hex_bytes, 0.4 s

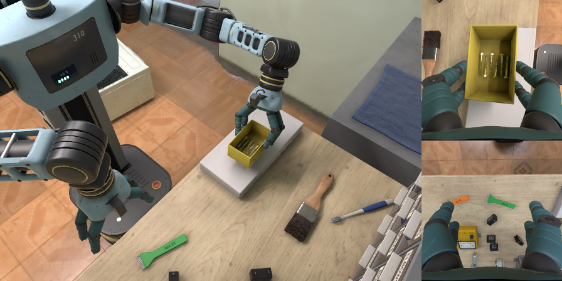R -180 573 234, 0 100 0, 66 0 75, 112, tips 19 -66 131, 19 66 131, -19 66 131, -19 -66 131. L 119 666 495, -22 84 -50, -81 12 57, 66, tips 19 40 131, 19 -42 131, -19 -41 131, -19 41 131. Camera 771, 0 81 58, 100 0 0

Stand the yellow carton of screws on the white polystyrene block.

8008057FF80080080000080080080080080080080080080080080080062087C7FB7EA7FF81D8B9800800800800800800800800800800800800
